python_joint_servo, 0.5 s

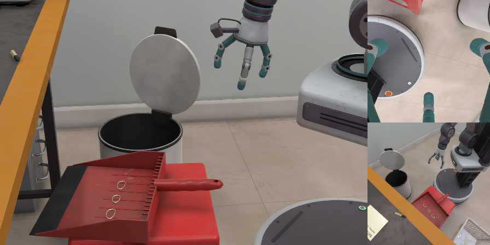R joints -22 12 145 11 78, 298 96 653, 18 7 -98, 56 -83 4, 100, tips 0 -57 123, 49 28 123, -49 28 123. Torso joints 340. Camera -274 1032 1070, 55 -71 -44, -79 -61 0
arm.servo_j([-0.379, 0.216, 2.533, 0.200, 1.353])
arm.gripper.move(0.100)
arm.move_thumb(0.000, -0.057, 0.123)
arm.move_index(0.049, 0.028, 0.123)
arm.move_middle(-0.049, 0.028, 0.123)
torso.move(0.340)

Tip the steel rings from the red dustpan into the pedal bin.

arm.servo_j([-0.743, 0.453, 2.501, -0.298, 1.364])
arm.gripper.move(0.065)
arm.move_thumb(0.000, -0.043, 0.124)
arm.move_index(0.025, 0.014, 0.122)
arm.move_middle(-0.025, 0.015, 0.122)
